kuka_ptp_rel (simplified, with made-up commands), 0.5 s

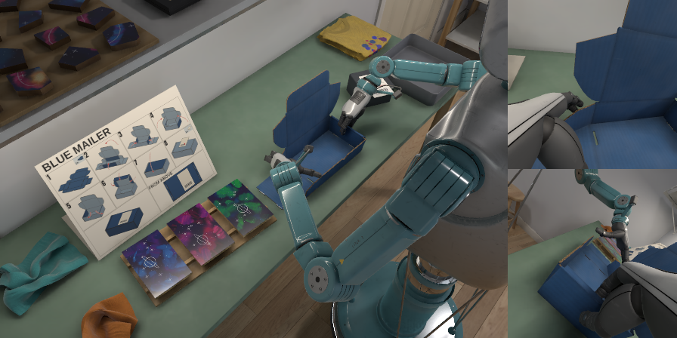R joints 36 36 -43 92 84 -63 -62, 443 -120 821, 4 17 -98, 4 98 17, 0, tips 16 40 123, 16 60 124, 7 46 62. L joints 17 34 -28 106 53 -53 50, 451 110 837, -16 -74 -65, -97 -2 26, 96, tips 15 37 106, 21 -130 107, 4 -130 108. Torso joints 320. Base. Camera -34 823 1856, 43 -46 -77, -73 -69 1

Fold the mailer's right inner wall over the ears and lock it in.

R: PTP_REL {A1 -0.33, A2 -0.53, A3 -0.14, A4 -1.41, A5 0.06, A6 0.41, A7 -1.30}
R: SET_thumb({thumb_x -1.3, thumb_y -3.4, thumb_z 1.2})
R: SET_index({index_x -1.2, index_y 3.6, index_z 1.8})
L: PTP_REL {A1 0.12, A2 -0.13, A3 -0.09, A4 -0.39, A5 0.09, A6 0.08, A7 -0.21}
